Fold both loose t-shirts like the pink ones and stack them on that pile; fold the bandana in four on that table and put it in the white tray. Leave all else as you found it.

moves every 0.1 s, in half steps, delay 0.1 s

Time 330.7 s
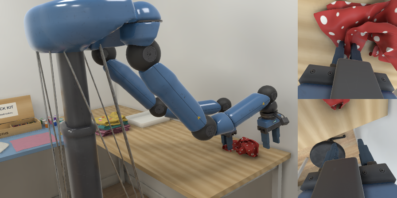C513 R624626530514599510588483545051e545589495 L591648581509599506555500417015e506585574

L498504501500500500493
L498504501500500500496
hold
L499504498501500502494
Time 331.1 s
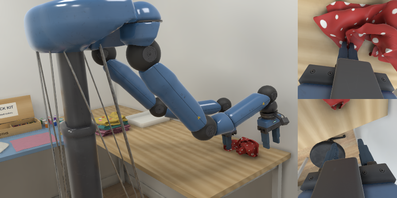C513 R624626530514599510588483545051e545589495 L591648581509599506555500417006e506585574

hold
L498504501500500500500
hold
hold
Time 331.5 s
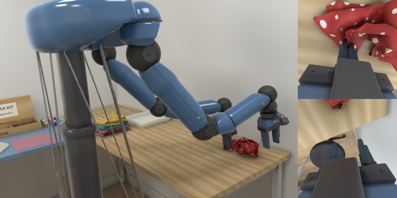C513 R624626530514599510588483545051e545589495 L591648581509599506555500417003e506585574

hold
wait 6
L500496500
L497490499
L496480498
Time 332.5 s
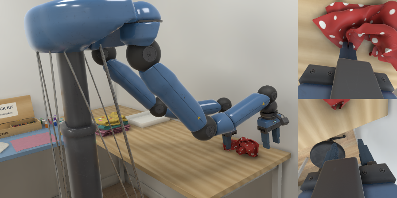C513 R624626530514599510588483545051e545589495 L591647581509599506555500417002e506585574

L495472496
L491468496
L487470498
L486472499
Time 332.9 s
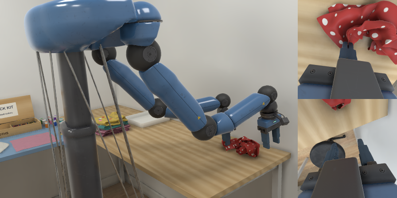C513 R624626530514599510588483545051e545589495 L589641580509599506555500417002e505586574

L483474499
L481476500
L481480500
L485486502
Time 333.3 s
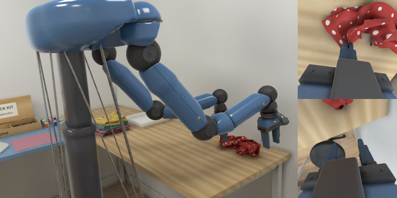C513 R624626530514599510588483545051e545589495 L586636580509599506555500417002e502588574

L489492502
L494494501
hold
hold
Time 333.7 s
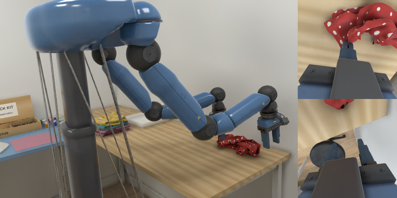C513 R624626530514599510588483545051e545589495 L584634580509599506555500417002e500590574

hold
R500496500 L500496500
R500484500e500486500 L500486500e500486500
R500470500e498470501 L500470500e500468500
R500456500e500460500 L499456498e500458500
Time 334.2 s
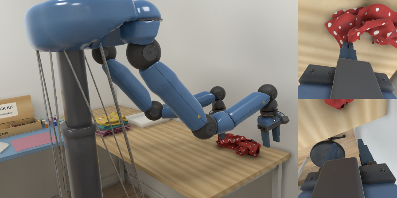C513 R625623530514599510588483545051e545588495 L584632580508599506555500417002e500589574

R497448499e501458502 L499448498e502458499
R499450498e501460502 L500450500e502458499
R500458500e500460500 L500458500e500460500
R500464500e498460501 L500464500e500460500
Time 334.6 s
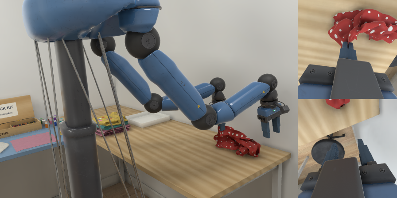C513 R624613530514598510588483545051e545578495 L584621580509599506555500417002e500580574

R500462500e498460501 L500462500e500460500
R500460500e500460500 L500458500e500460500
R500458500e500460500 L500458500e500460500
R498460501e498460501 L500460500e500460500
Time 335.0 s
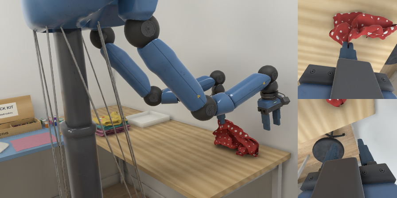C513 R625604530514599510588483545051e545569495 L584612580509599506555500417002e500571574

R498466501e497462499 L500468500e497460499
R500480500e496470498 L500480500e497470499
hold
L497500499
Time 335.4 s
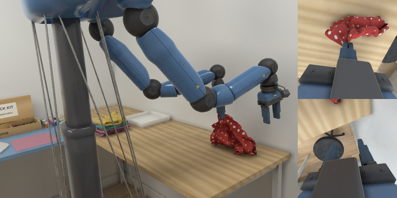C513 R624598530514599510588483545051e545561495 L584606580509599506555500417002e500562574

hold
L500498500
hold
R497498499 L498496501
R491498501504502502500 L496486505502502496500
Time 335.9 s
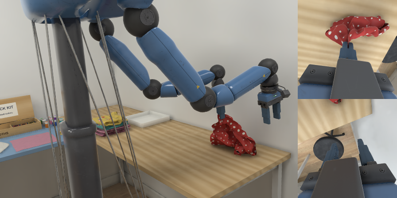C513 R625598530514599510588483545051e545561495 L584607580509599506555500417002e500562574

R482500501509506507500 L490474511506504490500
R476500503513508511500 L487458517508504486500
R470498504517510513500 L484448521510506482500
R465496504517512513500 L483444522510506482500
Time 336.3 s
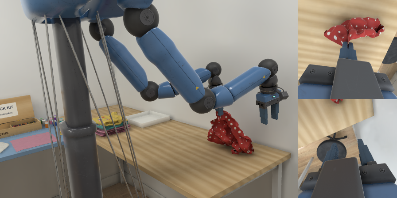C513 R621599531509598516590485541051e544562494 L582601583515598509553500416002e496565574

R465498507517512513500 L483442522510506482500
R467500508518510515500 L484442521512506481500
R467500508518510515500 L484444521512506481500
R466500509518512515500 L485444523510506482500
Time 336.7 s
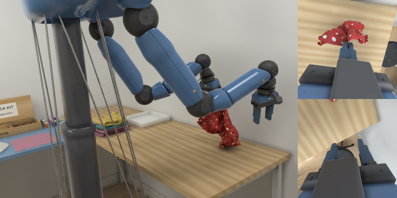C513 R614598532501596528594490531051e541565491 L578588587530594516549499413002e489569574

R467498510518512515500 L485442523510506482500
R467498510517510513500 L485442523510506482500
R468500512517510513500 L487442522510506482500
R467500515515510510500 L487442522509506481500
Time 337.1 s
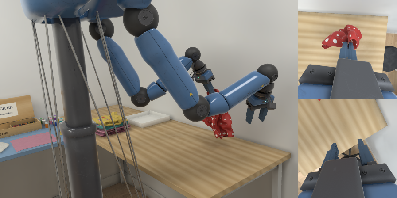C513 R606598534494591541598496522051e537568488 L575576592544587522545500411002e485571575

R469502514515508505500 L489442521509508481500
R469504514514508504500 L489440521508508482500
R470506516513508502500 L487440522507506480500
R468508517513506502500 L488440519507508480500
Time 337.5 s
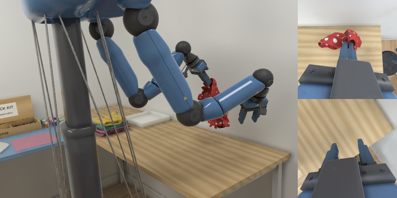C513 R599599537493585552599500515051e530571485 L572562597557578525540500408002e482572576

R466510518513506502500 L488440519508508482500
R467510519514508501500 L488440519508508482500
R467512519514508501500 L489440521507506480500
R467514519512508500500 L488438519507506480500
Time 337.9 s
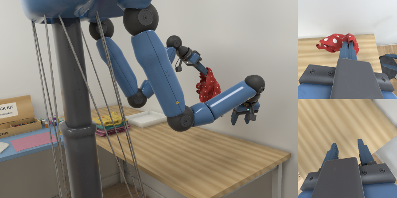C513 R592601541495580560600499509051e521575483 L570549601570567525534499406002e481573578

R468514521513508502500 L490438518508508482500
R470514520513506502500 L491446517507508484500
R475512517510504501500 L492454514505506485500
R482508513507504500500 L494466510505504488500
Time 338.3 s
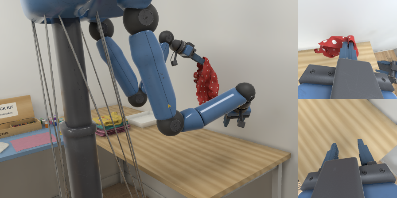C513 R585604546498573568600500503051e512577481 L567536605579556524529500404002e481572581

R486506508 L497476506502502492500
R493502504503502501500 L498488504
L498496501502500499500
R500500500500500500500
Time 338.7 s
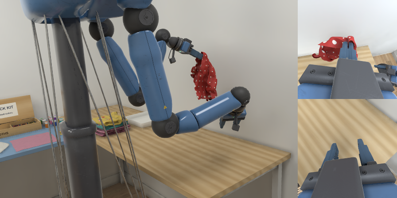C513 R582605548499571571600500501051e509578480 L566531607583550523527500404002e482572582

hold
hold
L500500500
hold
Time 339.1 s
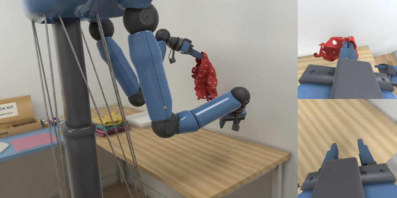C513 R582606548499571571600500501051e509578480 L566531607583550524527500404002e481572582

hold
hold
hold
hold
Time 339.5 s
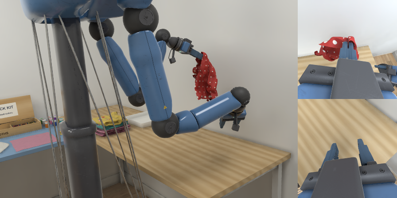C513 R582606548499571571600500501051e509578480 L566531607583550524527500404002e481572582

hold
hold
hold
hold
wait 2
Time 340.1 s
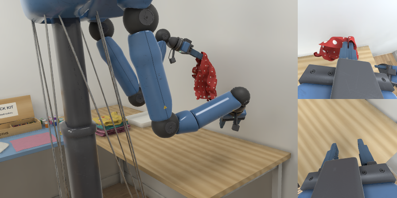C513 R582606548499571571600500501051e509578480 L566531607583550524527500404002e481572582

hold
hold
hold
L500576500
L500654500
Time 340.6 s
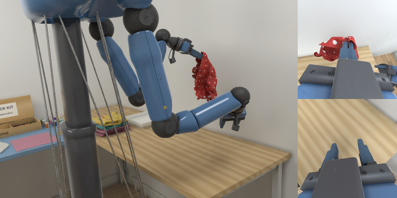C513 R582606548499571571600500501051e509578480 L567532607584550524527500404002e481572582

L497682499
L495640499
L495568499
L500478500
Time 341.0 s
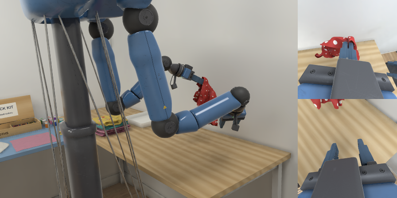C513 R582605548499571571600500501051e509578480 L566565607583550524527500404002e454579574

L503388501
L503334501
L502332499
L499396498
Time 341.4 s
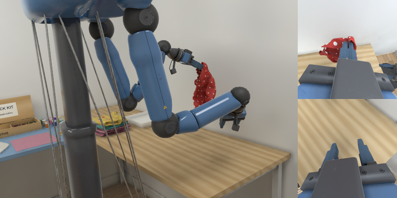C513 R582606548499571571600500501051e509578480 L566539607583550524527500404002e469576578

L497476499
L498572501
R497498499 L498644501
L497676499
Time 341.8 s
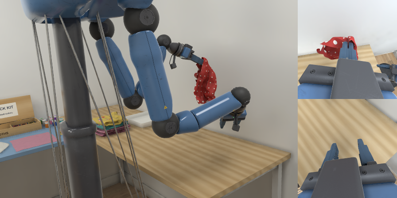C513 R582606548499571571600500501051e509578480 L567542607583550524527500404002e475574580

L496642498
L497572499
L500478500
L502386499
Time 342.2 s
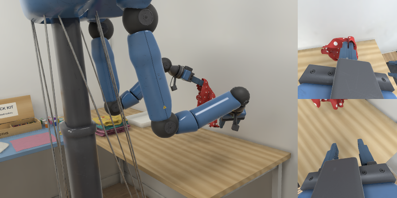C513 R582605548499571571600500501051e509578480 L566565607583550524527500404002e453579574

L502334499
L500332500
L498396501
L498464501
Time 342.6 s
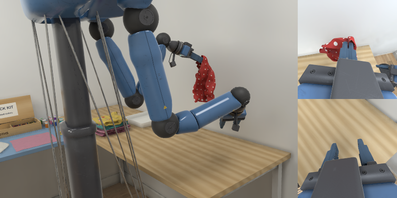C513 R582606548499571571600500501051e509578480 L566532607584550524527500404002e477574581

hold
L497498499
hold
hold
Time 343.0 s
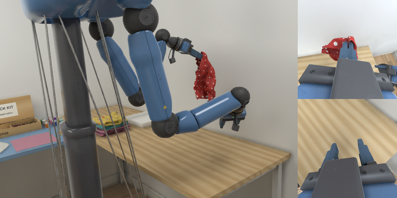C513 R582606548499571570600500501051e509578480 L566531607583550524527500404002e481572582

hold
hold
hold
hold
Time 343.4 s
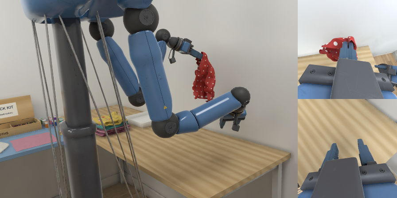C513 R582606548499571571600500501051e509578480 L566531607583550524527500404002e481572582

hold
hold
hold
hold
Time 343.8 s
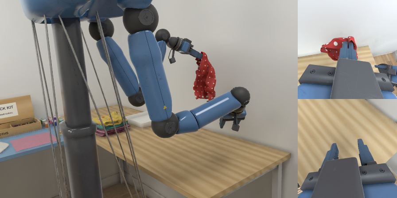C513 R582606548499571571600500501051e509578480 L566531607583550524527500404002e481572582

hold
hold
hold
hold
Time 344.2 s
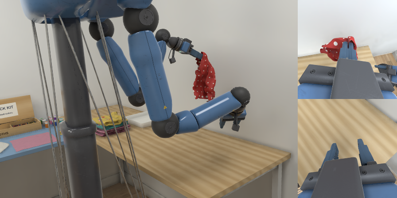C513 R582606548499571571600500501051e509578480 L566531607583550524527500404002e481572582

hold
hold
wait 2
R499488503504500500500
R497476506509498499500
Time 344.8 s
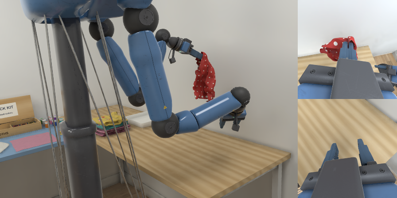C513 R582605548499571571600500501051e509578480 L566531607583550524527500404002e481572582

R495464512513498499500
R495452515517498501500
R493448516519498500500
R493448516519496500500
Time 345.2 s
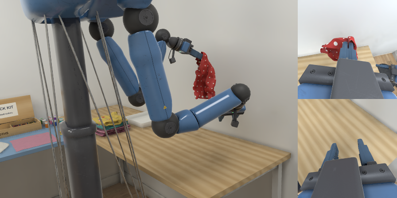C513 R581596551498562578600500502051e509578480 L566531607583550524527500404002e481572582

R493448516519496500500
R495446515519498500500
R495446515520498502500
R493448516519498500500
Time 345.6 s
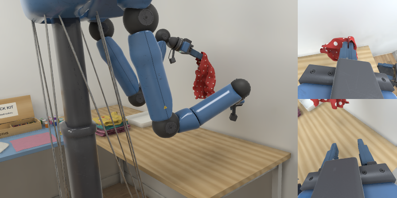C513 R580585554496551586600500504051e509578480 L566531607583550524527500404002e481572582

R495454515516498500500
R495460512514498501500
R498468508513498502500
R499478505507498500500
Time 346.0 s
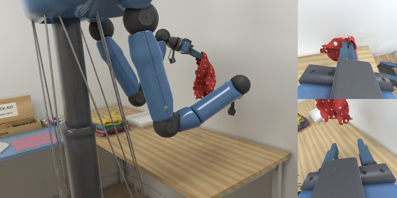C513 R579575557495540592600500506051e510578480 L566531607583550524527500404002e481572582

R499490503504500500500
hold
hold
hold
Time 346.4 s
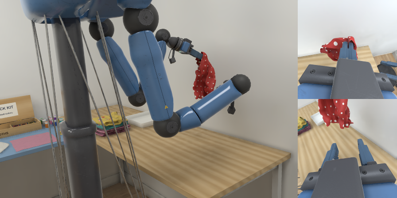C513 R579573557494537593600500506051e510578480 L566531607583550524527500404002e481572582

R489500504500504500500
R477500512502510499497
R466500520503516501500
R458502527504520500500
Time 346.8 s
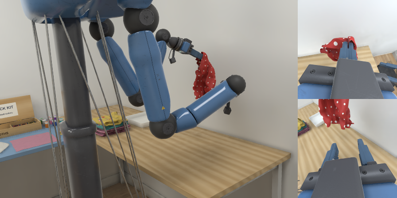C513 R576573559499537593600500501050e506578479 L566531607583550524527500404002e481572582

R456502528504522500500
R457502530504522500500
R461504532504522500500
R467504534504522500500
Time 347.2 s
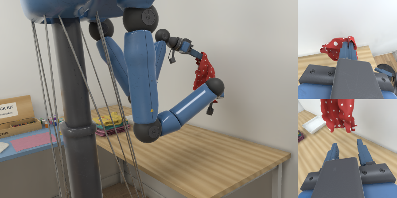C513 R566574566515534593599500484048e493579474 L566531607583550524527500404002e481572582

R469502534504522500500
R469504537502522499500
R470504539503522498500
R473504541504520500497
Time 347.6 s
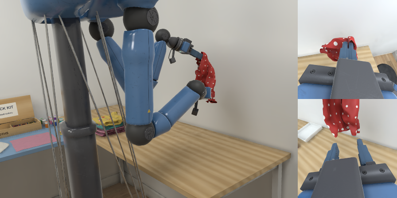C513 R559575574531532590595500467048e487579468 L566531607583550524527500404002e481572582

R476506542504520500500
R476504542505520497500
R478504538503518498500
R483504533503514498500
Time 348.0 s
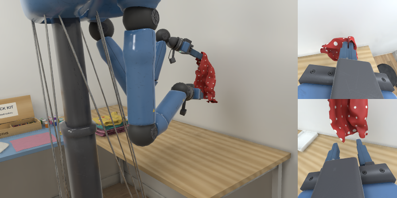C513 R553576583545528585589500454045e489579466 L566531607583550524527500404002e481572582

R488502528503512498500
R492502518502508499500
R496500509500504500500
hold
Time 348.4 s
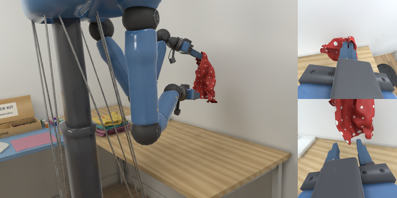C513 R551577589551526582585500447045e492579468 L566531607583550524527500404002e481572582

hold
hold
R505502504
R508504509
R512504516
